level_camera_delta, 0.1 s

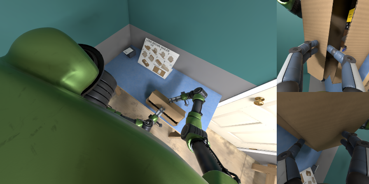R 296 796 301, -90 43 -11, -36 -85 -39, 98, tips 0 -59 145, 12 57 147, -12 56 147. L 202 779 206, 71 13 70, -10 99 -9, 21, tips 0 18 146, 12 -20 149, -12 -20 148. Base. Camera 1778, 0 90 44, 100 0 0

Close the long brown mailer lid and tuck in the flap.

R497503496505500495484t500507501i500500500m500500500 L499520501476500523512t500509498i500497497m500497498 B500500500
